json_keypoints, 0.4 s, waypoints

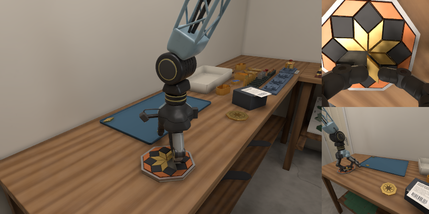R 653 148 30, 2 -3 -100, 41 -91 4, 13, tips 0 -22 158, 30 114 166, 0 14 160, -30 114 166. Camera 515 715 445, 28 -87 -41, -96 -30 -2
{"arm": {"points": [650.6, 151.8, 149.7, 646.0, 162.8, 29.1, 659.4, 132.8, 30.4], "thumb": [0.0, -22.5, 158.5], "index": [30.3, 113.9, 165.6], "middle": [0.0, 13.7, 160.4], "ring": [-30.3, 113.9, 165.5]}}

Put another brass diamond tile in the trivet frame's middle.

{"arm": {"points": [650.5, 151.7, 139.7, 648.4, 156.7, 19.4, 656.7, 138.5, 20.1], "thumb": [0.0, -20.6, 157.5], "index": [30.3, 113.8, 165.7], "middle": [0.0, 10.3, 158.6], "ring": [-30.3, 113.9, 165.1]}}
